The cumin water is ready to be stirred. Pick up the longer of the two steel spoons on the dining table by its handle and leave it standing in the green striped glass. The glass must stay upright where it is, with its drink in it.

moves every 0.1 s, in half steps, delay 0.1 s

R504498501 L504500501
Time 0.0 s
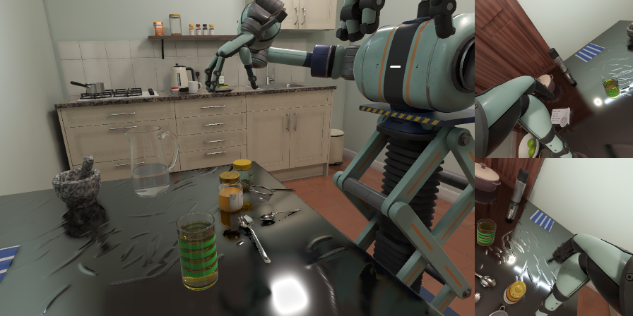C518 R495516445500600501405500469096t515488623i521606624m504606625r487607622e519493533 L538494328500600498595500532096t515512623i521394624m504394625r487393622e625494313

R504498501m500498500
Ri498500500m500481499r500489501
Ri496500500m500456485r500458494
Ri495500500m502446462r502437467
Rm502461457r503451448
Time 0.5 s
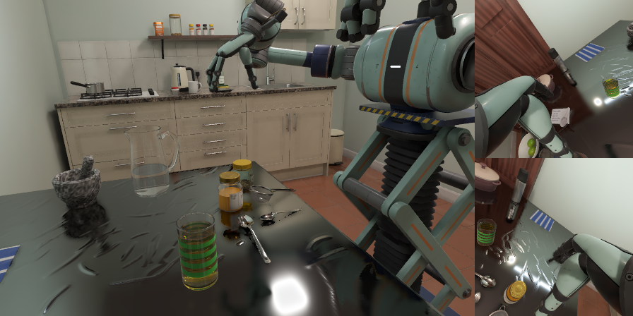C518 R495516445500600501405500469085t515488623i518605624m504571616r487575619e519493533 L538494328500600499595500532096t515512623i521394624m504394625r487393622e625494313

Ri498500500m502484470r502480459
Rr501497480
Rm500499494r500499493
Ri500499500m500500496r500500495
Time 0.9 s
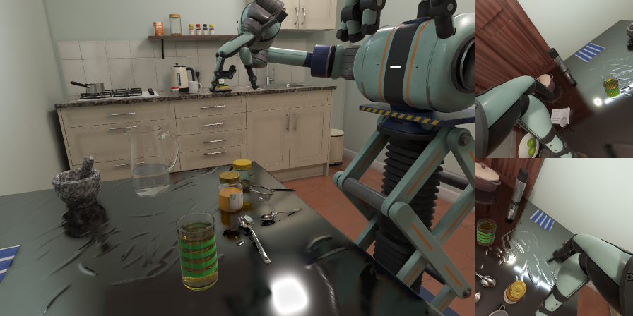C518 R495516446500600501405500469072t515488623i515605624m506544578r490540570e519493533 L538494328500600499595500532096t515512623i521394624m504394625r487393622e625494313

R505502491t500503501i500496501m500500497
R509508473t500507501i500493501
R515520446t500510501i500492501
R520536418t500511500i500491500
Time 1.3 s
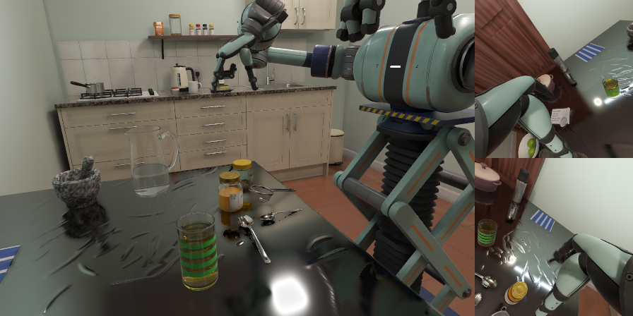C518 R495517443500600501405500469066t515491624i515601625m506544575r490540567e518493531 L538494328500600499595500532096t515512623i521394624m504394625r487393622e625494313

R526552401500502500500t500509499i500490496
R527564397t500509494i500490491
R526572401t500510488i500490487
R524580407t500511484i500491487
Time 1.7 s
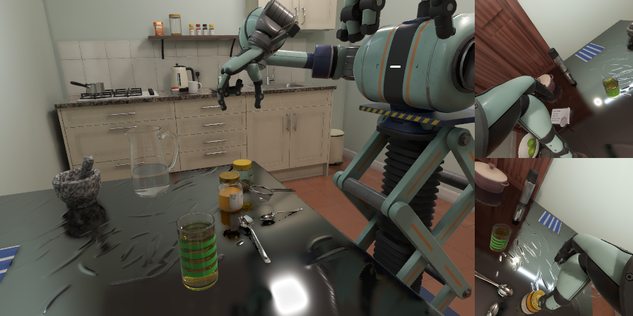C518 R499528424500600501405500470045t515505623i516586621m506544574r490540566e515496512 L538494328500600499595500532096t515512623i521394624m504394625r487393622e625494313

R523586415498502499500t501509488i501491492
R522592419t501509493i501491496
R520598425t501509498i501491499
R518602432t500505500
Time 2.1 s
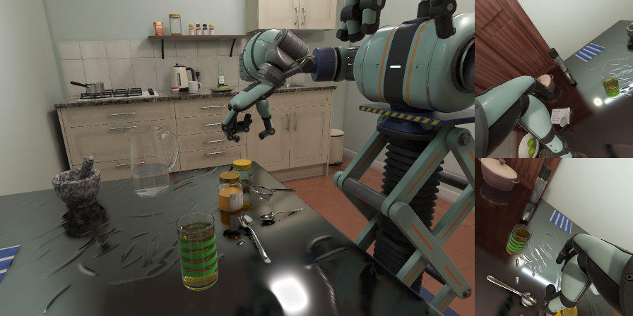C518 R503546404500600501404501471026t516518607i516574608m506544574r490540566e515504494 L538494328500600499595500532096t515512623i521394624m504394625r487393622e625494313

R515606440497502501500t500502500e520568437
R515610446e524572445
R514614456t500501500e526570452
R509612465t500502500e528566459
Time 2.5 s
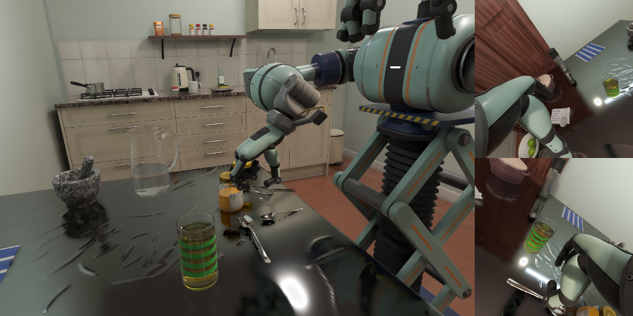C518 R507572389500600501404500472018t517523606i517568608m506544574r490540566e520520478 L538494328500600499595500532096t515512623i521394624m504394625r487393622e625494313

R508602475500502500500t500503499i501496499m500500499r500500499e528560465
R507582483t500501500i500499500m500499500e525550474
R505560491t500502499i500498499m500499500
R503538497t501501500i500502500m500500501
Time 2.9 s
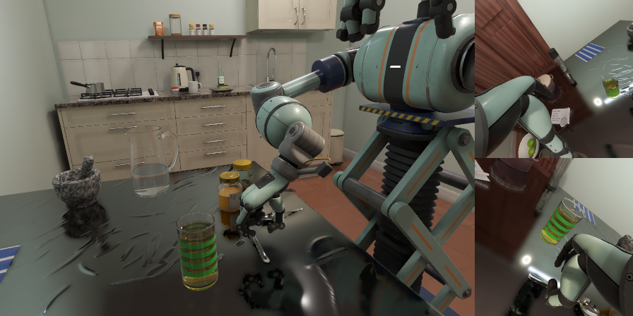C518 R508593384500600501404500472014t517525606i517566607m506543574r490540566e525530473 L538494328500600499595500532096t515512623i521394624m504394625r487393622e625494313

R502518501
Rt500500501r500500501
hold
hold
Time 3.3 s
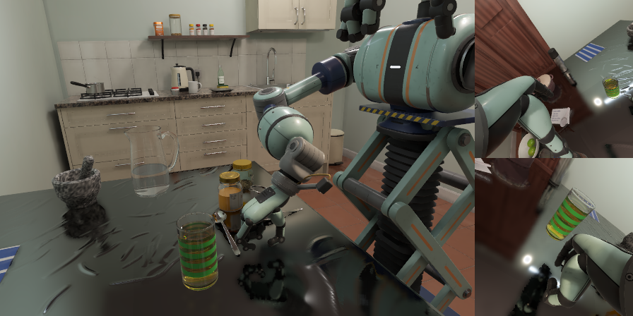C518 R508597384500600500404500472014t517527606i518568607m506543575r490540566e525531473 L538494328500600499595500532096t515512623i521394624m504394625r487393622e625494313

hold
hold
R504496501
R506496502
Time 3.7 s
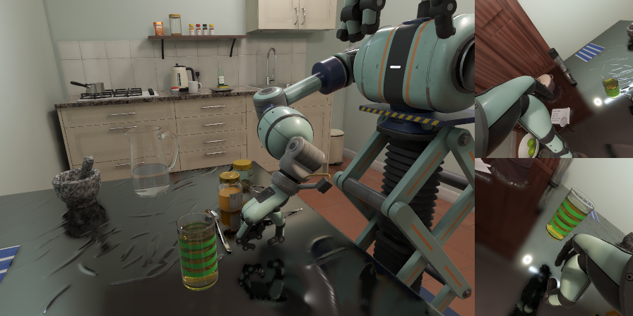C518 R508597384500600500404500472014t517527607i518568607m506543575r490540566e525531473 L538494328500600499595500532096t515512623i521394624m504394625r487393622e625494313

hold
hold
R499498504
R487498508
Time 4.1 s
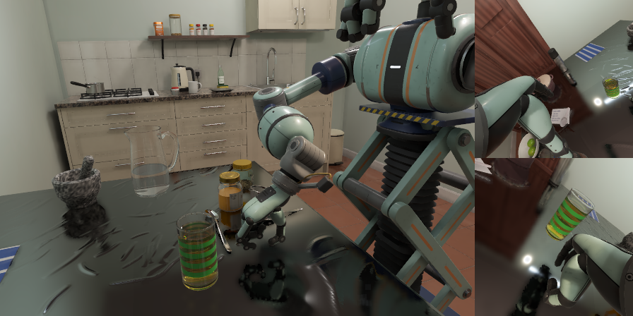C518 R508596384500600500404500472014t517527607i518568607m506543575r490540566e525531473 L538494328500600499595500532096t515512623i521394624m504394625r487393622e625494313

R472496514
R453496523498498499500
R438496528
R431496530500498500500
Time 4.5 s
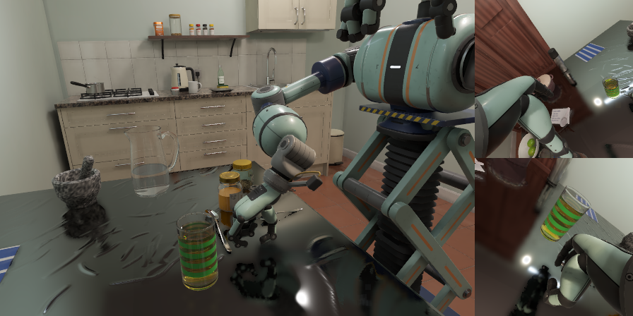C518 R502596386500600500404500472014t517527607i518568607m506543575r490540566e523530476 L538494328500600499595500532096t515512623i521394624m504394625r487393622e625494313

R438496528500498500500
R455496521
R472496516
R489496507
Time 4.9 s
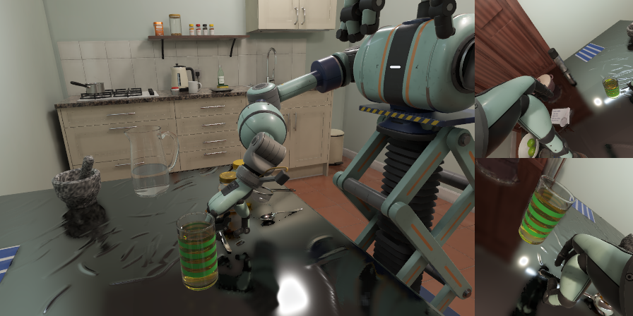C518 R489596392500600500404500471014t517527607i518568607m506543575r490540566e521528482 L538494328500600499595500532096t515512623i521394624m504394625r487393622e625494313

hold
R504498501
hold
hold
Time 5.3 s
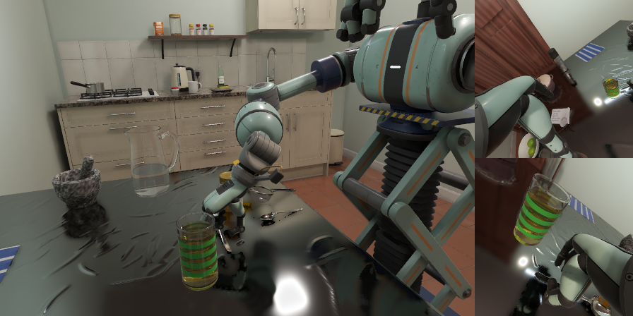C518 R487596393500600500404500471014t517527607i518568607m506543575r490540566e520528483 L538494328500600499595500532096t515512623i521394624m504394625r487393622e625494313

R503504503499498502500
R505508504
R504510506500498500500
R504508506500498500500
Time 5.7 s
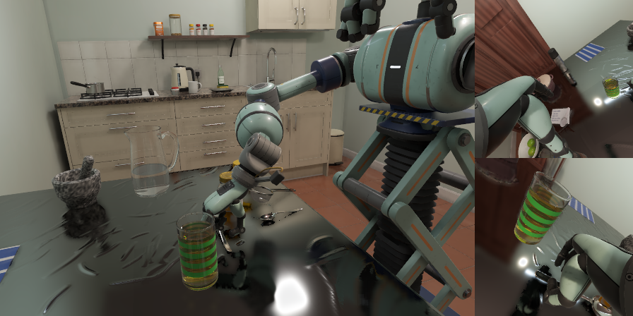C518 R487597393500600500405500470014t517527607i518568607m506543575r490540566e520529483 L538494328500600499595500532096t515512623i521394624m504394625r487393622e625494313

R504508506500498500500
R505508504500498500500
R505510504
R505510504
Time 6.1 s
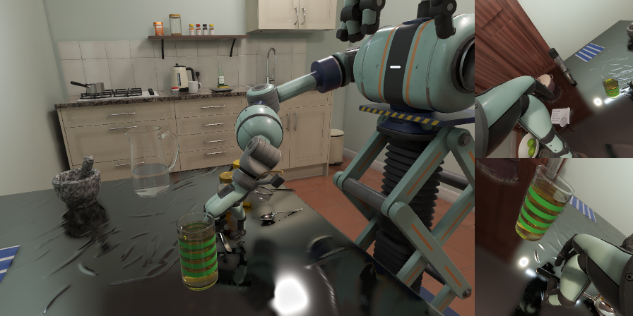C518 R487599394500600500405500468014t517527607i518568607m506543575r490540566e521530484 L538494328500600499595500532096t515512623i521394624m504394625r487393622e625494313

R503510503
R504508501
R504506501
R504504501
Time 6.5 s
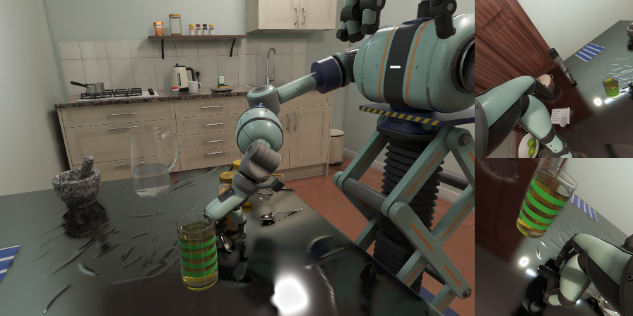C518 R488602394500600500405500468014t517527607i518568607m506543575r490540566e521531484 L538494328500600499595500532096t515512623i521394624m504394625r487393622e625494313

R504506501
R503498503
R503496503i499500501
L502500501
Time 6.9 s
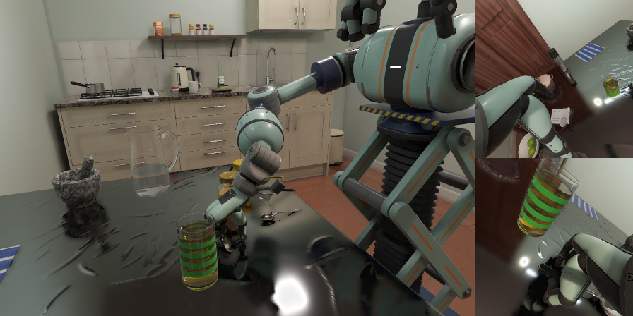C518 R488602394500600500405500468014t517527606i518568607m506543575r490540566e521531484 L538494328500600499595500532096t515512623i521394624m504394625r487393622e625494313

hold
hold
hold
hold
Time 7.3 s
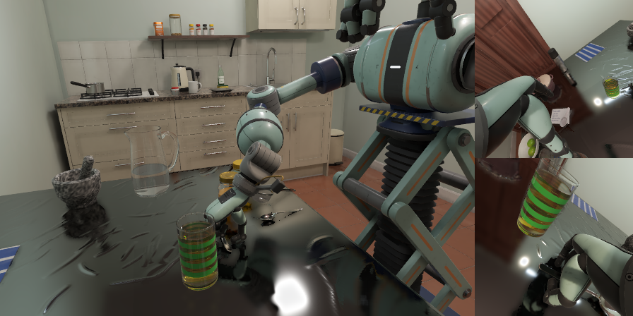C518 R488602394500600500405500468014t517526607i517568608m506543575r490540566e521531484 L538494328500600499595500532096t515512623i521394624m504394625r487393622e625494313

R502500501
Rt500502500i500498500
R504500501t501505500i501495500
hold
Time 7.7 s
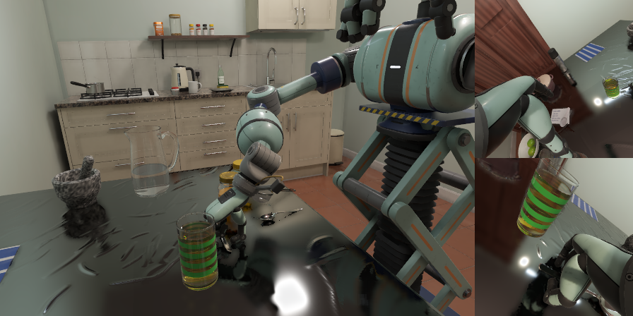C518 R487602394500600500405500468014t517527607i517567608m506543575r490540566e521531484 L538494328500600499595500532096t515512623i521394624m504394625r487393622e625494313

Ri500495500
R504500501i500495500
Rt500501500i501495500
Rt500502499i501495500
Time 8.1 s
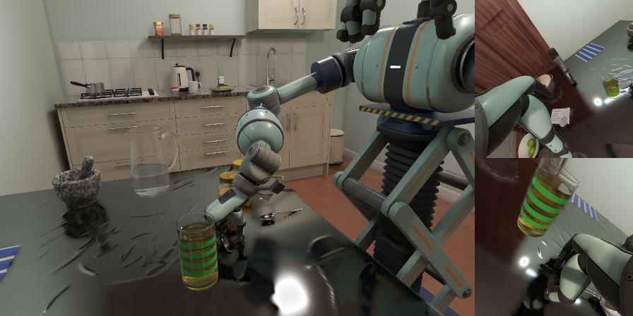C518 R488602394500600500405500468005t518532607i518560608m506543575r490540566e521531484 L538494328500600499595500532096t515512623i521394624m504394625r487393622e625494313

Rt500503499i501495500
Rt500504500i500496500
Ri500496500
Rt500501499i500498499m500500499r500500499
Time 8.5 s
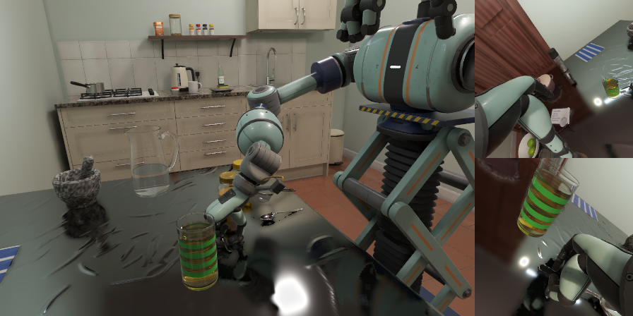C518 R488602394500600499405500468000t518534607i519556608m506543575r490540566e521531484 L538494328500600499595500532096t515512623i521394624m504394625r487393622e625494313

Rt500502498i500497498m500500497r500500497
hold
Rt501504498i501496498m500500497r500500497
Rt501505498m500500497r500500497
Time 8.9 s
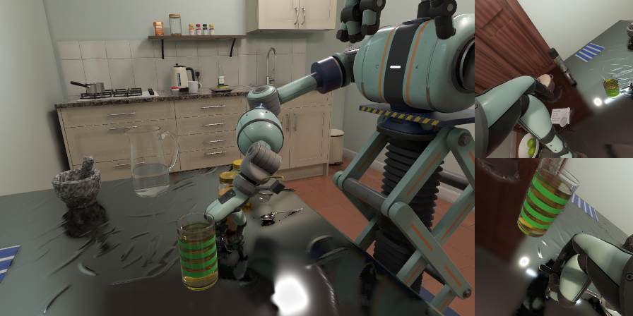C518 R488602394500600500405500468000t518534606i519555607m506543572r490540564e521531484 L538494328500600499595500532096t515512623i521394624m504394625r487393622e625494313

hold
Rt501506497i501494498m500500497r500501497
hold
R503490503496498499500t501507496i501493497m500500497r500501498
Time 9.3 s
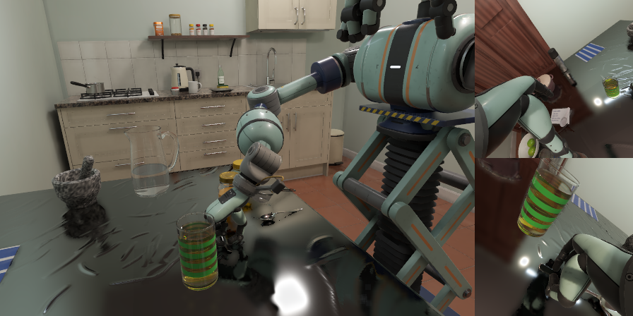C518 R488602394500600500405500468000t518534606i519555607m506544568r490541560e521531484 L538494328500600499595500532096t515512623i521394624m504394625r487393622e625494313

R503476505490498497500t501508496m500500497r500501498
R499448508479498493500
R500420513471498491500t500510495m500501498r500501498
R500396515466498489500
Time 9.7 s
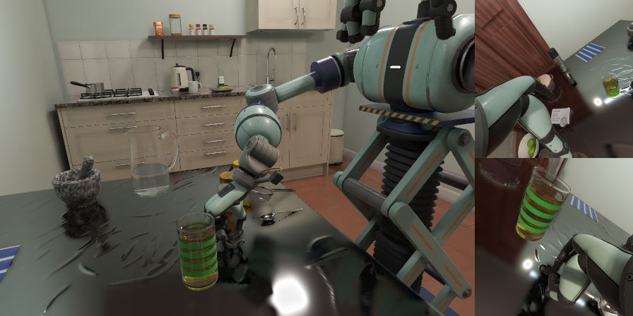C518 R488595395504599489406500467000t518534607i519553606m506544565r490542558e518528493 L538494328500600499595500532096t515512623i521394624m504394625r487393622e625494313

R498382512464498486500
R496378507466498487500m500501498r500501499
R496378501468496488500
R496380492468496488500i501495498
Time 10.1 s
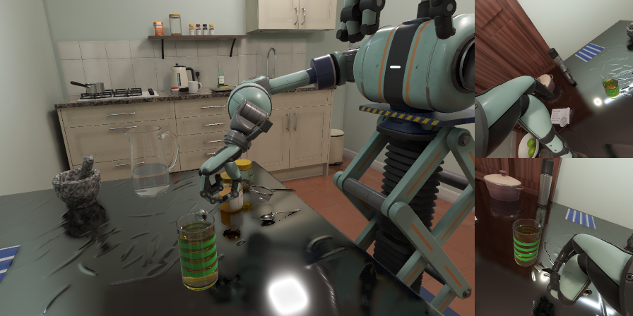C518 R487570395512593465406500466000t517538605i519552607m506545563r490543556e515521506 L538494328500600499595500532096t515512623i521394624m504394625r487393622e625494313

R495382484466498487500i501494498
R495386471466498487500
R492392460466498487500t502507497i501493497
R491402443464496486500
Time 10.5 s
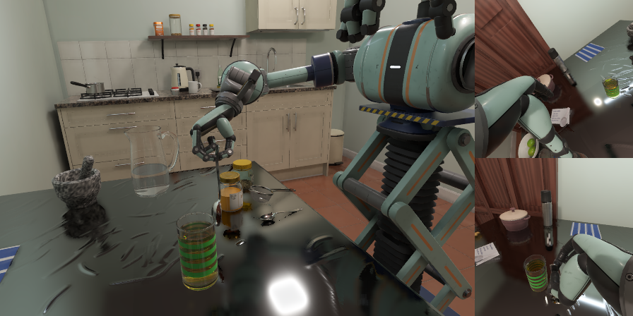C518 R485545390522580444407500464000t517538605i520552608m506545562r490543556e514516508 L538494328500600499595500532096t515512623i521394624m504394625r487393622e625494313

R487414429463496484500
R488434414461498483500
R486454407461498483500t501508496i499493495
R489480417464498486500
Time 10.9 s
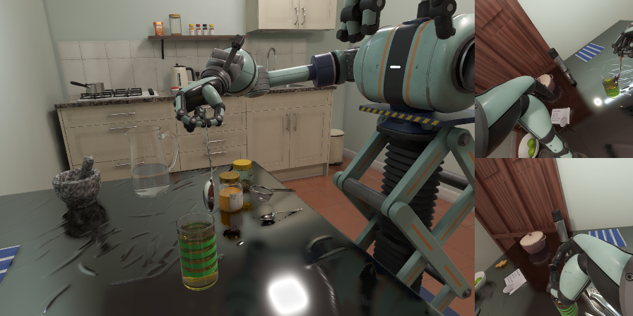C518 R483529375530561427408500462000t518539605i521551608m506545562r490543556e515516499 L538494328500600499595500532096t515512623i521394624m504394625r487393622e625494313

R490498434470498488500
R495510458478500491500
R500508479485502495500
R504504493
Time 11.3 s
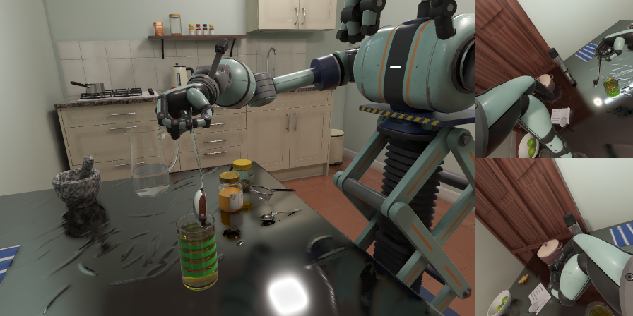C518 R480526360537541417408500460000t517539605i519552608m506545562r490543556e518522486 L538494328500600499595500532096t515512623i521394624m504394625r487393622e625494313

hold
hold
R510498503500500500500
hold
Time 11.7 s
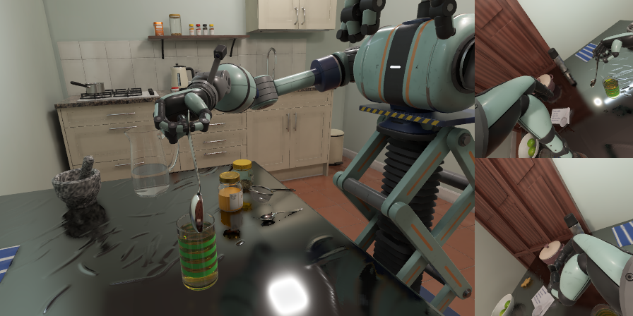C518 R479527358536538415408500460000t517539605i519552608m506545562r490543556e518523485 L538494328500600499595500532096t515512623i521394624m504394625r487393622e625494313

R508496502506500502500
R510492503511500506500t503507497i502492495
R511486504520500509500
R513486504528500511500
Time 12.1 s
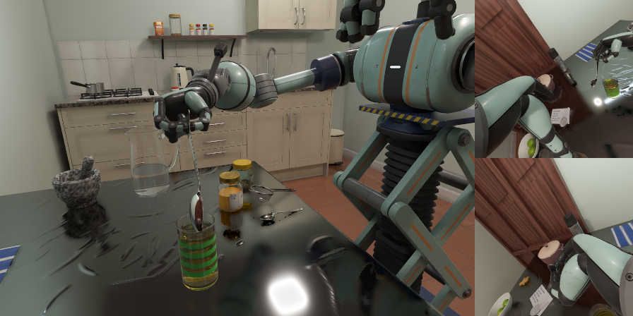C518 R479526358536544417408500460000t517539606i519552608m506545562r490543556e518519484 L538494328500600499595500532096t515512623i521394624m504394625r487393622e625494313

R513486504531500514500
R513492504535500515500
R513496504535500515500
R511500504535500515500
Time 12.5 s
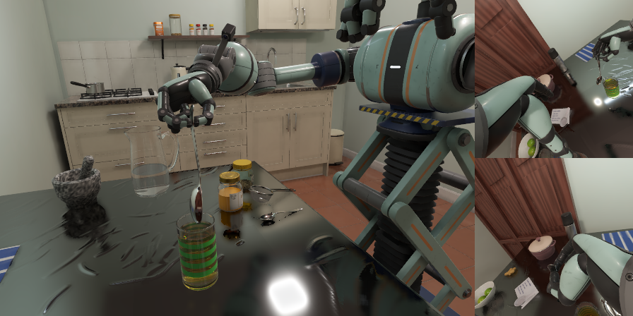C518 R481525359530565431408500460000t517538606i519552608m506545562r490543556e518508481 L538494328500600499595500532096t515512623i521394624m504394625r487393622e625494313

R511504504531500514500
R511504504525500512500
R509504505518500508500
R507502504513500504500
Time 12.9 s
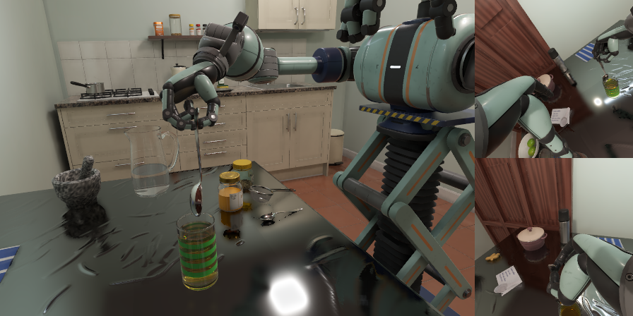C518 R481527360524580445408500461000t518538606i519552608m506545562r490543556e519503477 L538494328500600499595500532096t515512623i521394624m504394625r487393622e625494313

hold
hold
hold
R501506504
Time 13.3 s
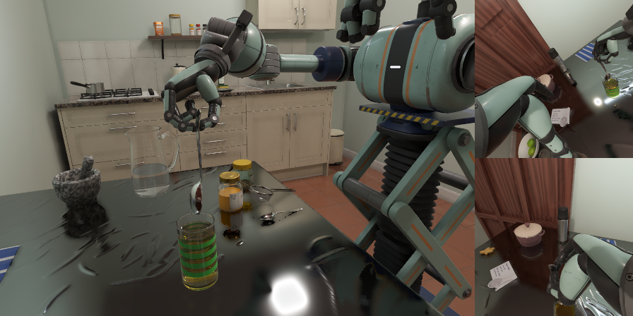C518 R482528361522583450408500461000t518538606i519552608m506545562r490543556e520501475 L538494328500600499595500532096t515512623i521394624m504394625r487393622e625494313

R498516508
R497532510
R497548510
R499562508
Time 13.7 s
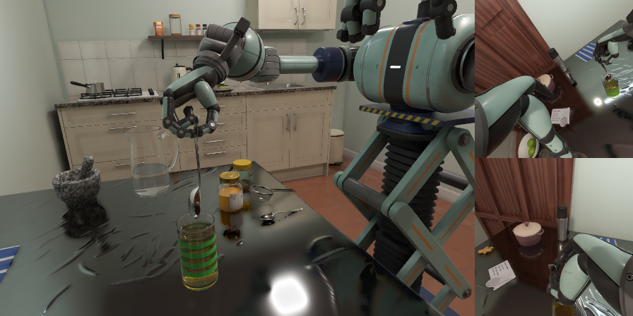C518 R481531361522583449408500461000t518538606i519552608m506545562r490543556e520503476 L538494328500600499595500532096t515512623i521394624m504394625r487393622e625494313

R500568506
R503570505
R504568506
R505562504
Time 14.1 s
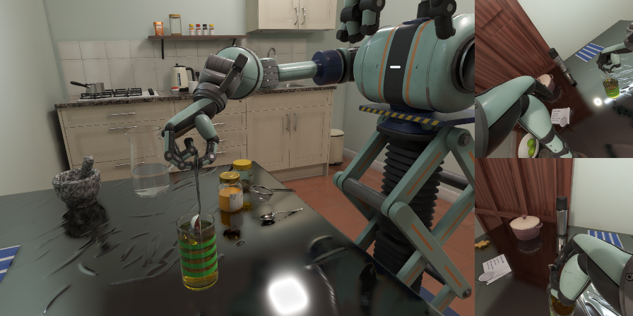C518 R480548362522583449408501460000t518538606i519552608m506545562r490543556e519512477 L538494328500600499595500532096t515512623i521394624m504394625r487393622e625494313

R505554504
R505538504
R504522506
hold
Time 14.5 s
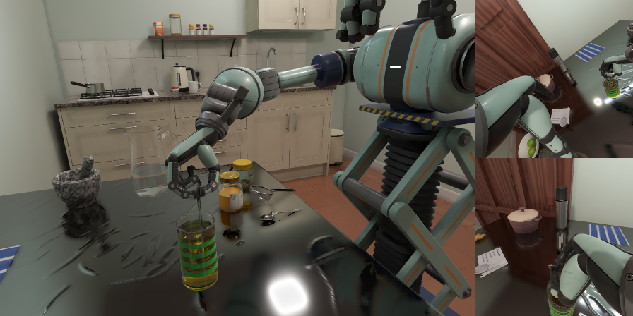C518 R480558363522583449408500460000t518538606i519552608m506545562r490543556e520517478 L538494328500600499595500532096t515512623i521394624m504394625r487393622e625494313

R505500504
hold
Rt502507497i502491494
hold
